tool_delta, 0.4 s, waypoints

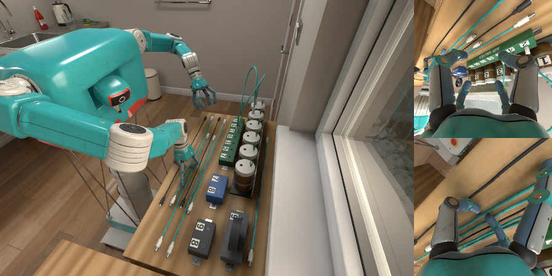R -104 671 583, 11 99 -1, 98 -11 -16, 15, tips 0 -14 111, 96 0 108, 0 14 111, -96 0 108. L -22 530 855, 32 80 -50, 33 40 85, 72, tips 0 42 123, 43 0 123, 0 -43 123, -43 0 123. Base. Camera 672, -2 66 75, 100 4 0

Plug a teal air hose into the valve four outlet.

R500500502500500500501t500500500i499500500m500500500r500500500 L500500500500500500501t500501500i500500500m500500500r499500500 B500500500
